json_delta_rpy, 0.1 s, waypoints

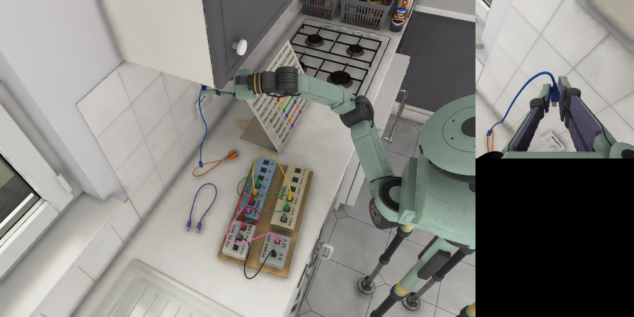R 868 -52 462, 97 19 -18, 26 -73 63, 12. Base. Camera 452 710 1197, 25 -56 -79, -94 -34 -6

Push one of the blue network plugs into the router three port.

{"arm": {"position": {"x": 0.2, "y": -0.2, "z": -0.2}, "rotation": {"roll": -0.1, "pitch": 0.3, "yaw": -0.1}, "grip": 0.00}, "base": {"forward": 0.0, "left": -0.1, "turn_left": 0.0}}
